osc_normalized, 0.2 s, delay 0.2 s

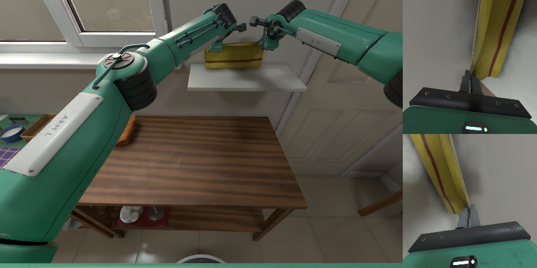R 922 -268 468, 83 5 -55, 55 -3 83, 4. L 922 -49 461, 83 10 -55, -55 4 -83, 4. Base. Head 0 45. Camera 139 -2 679, 70 0 -71, 0 -100 0

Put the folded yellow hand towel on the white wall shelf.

[-0.050, 0.003, -0.052, 0.001, -0.011, 0.002, 0.88, -0.047, 0.003, -0.059, 0.000, -0.013, 0.002, 0.90, 0.000, 0.000, 0.000, 0.000, 0.000]
